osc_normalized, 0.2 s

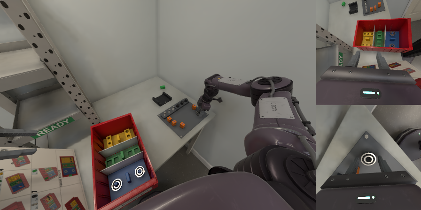R 489 -552 24, 3 7 -100, -88 47 0, 57. L 423 258 336, 22 -60 -77, -97 -7 -23, 50. Base. Head -24 45. Camera 129 -34 645, 64 -29 -71, -41 -91 0

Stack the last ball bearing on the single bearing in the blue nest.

[0.001, -0.002, -0.041, 0.003, 0.007, 0.000, 0.69, -0.003, 0.002, 0.001, 0.000, 0.000, 0.000, 0.10, 0.000, 0.000, 0.000, 0.000, 0.000]
